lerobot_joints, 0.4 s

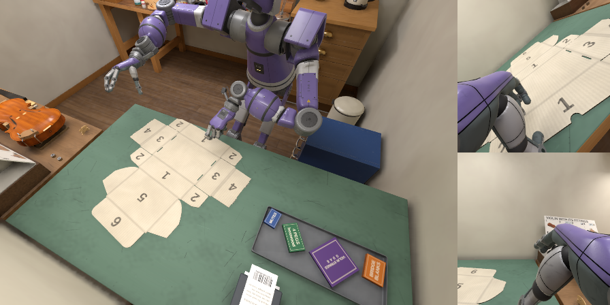R joints 64 88 -43 118 17 -21 103, 570 -329 219, 59 41 -69, 80 -30 51, 96, tips 15 -12 123, 21 106 124, 4 106 125, -13 107 122. L joints 83 34 -81 130 13 -92 79, 446 20 43, 17 -3 -99, -98 13 -17, 33, tips 15 -14 109, 15 -80 110, 6 -44 74, -10 -41 66. Torso joints 400. Base. Camera 933 406 747, -50 -33 -80, -55 83 0
{"right_j1.pos": 63.6, "right_j2.pos": 88.1, "right_j3.pos": -43.3, "right_j4.pos": 117.5, "right_j5.pos": 16.9, "right_j6.pos": -21.0, "right_j7.pos": 103.1, "right_grip.pos": 100, "right_thumb_x.pos": 14.9, "right_thumb_y.pos": -12.0, "right_thumb_z.pos": 123.1, "right_index_x.pos": 21.1, "right_index_y.pos": 105.7, "right_index_z.pos": 124.2, "right_middle_x.pos": 3.9, "right_middle_y.pos": 106.3, "right_middle_z.pos": 125.3, "right_ring_x.pos": -12.5, "right_ring_y.pos": 106.7, "right_ring_z.pos": 121.6, "left_j1.pos": 82.5, "left_j2.pos": 33.6, "left_j3.pos": -80.9, "left_j4.pos": 130.5, "left_j5.pos": 12.8, "left_j6.pos": -92.3, "left_j7.pos": 78.8, "left_grip.pos": 34, "left_thumb_x.pos": 15.3, "left_thumb_y.pos": -13.7, "left_thumb_z.pos": 109.2, "left_index_x.pos": 15.4, "left_index_y.pos": -80.1, "left_index_z.pos": 110.2, "left_middle_x.pos": 6.0, "left_middle_y.pos": -43.5, "left_middle_z.pos": 74.3, "left_ring_x.pos": -10.4, "left_ring_y.pos": -40.6, "left_ring_z.pos": 66.0, "t1.pos": 399.6, "forward.pos": 0.0, "left.pos": 0.0, "turn_left.pos": 0.0}

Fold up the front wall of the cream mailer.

{"right_j1.pos": 70.7, "right_j2.pos": 66.2, "right_j3.pos": -39.3, "right_j4.pos": 112.0, "right_j5.pos": 38.9, "right_j6.pos": -36.4, "right_j7.pos": 82.0, "right_grip.pos": 100, "right_thumb_x.pos": 14.9, "right_thumb_y.pos": -12.0, "right_thumb_z.pos": 123.1, "right_index_x.pos": 21.1, "right_index_y.pos": 105.6, "right_index_z.pos": 124.3, "right_middle_x.pos": 3.9, "right_middle_y.pos": 106.3, "right_middle_z.pos": 125.3, "right_ring_x.pos": -12.6, "right_ring_y.pos": 106.7, "right_ring_z.pos": 121.6, "left_j1.pos": 82.6, "left_j2.pos": 33.6, "left_j3.pos": -80.8, "left_j4.pos": 130.6, "left_j5.pos": 12.9, "left_j6.pos": -92.3, "left_j7.pos": 78.8, "left_grip.pos": 35, "left_thumb_x.pos": 15.0, "left_thumb_y.pos": -13.4, "left_thumb_z.pos": 108.9, "left_index_x.pos": 15.3, "left_index_y.pos": -80.1, "left_index_z.pos": 110.1, "left_middle_x.pos": 6.0, "left_middle_y.pos": -43.3, "left_middle_z.pos": 74.9, "left_ring_x.pos": -10.3, "left_ring_y.pos": -40.8, "left_ring_z.pos": 66.1, "t1.pos": 398.7, "forward.pos": -0.1, "left.pos": 0.1, "turn_left.pos": 0.0}
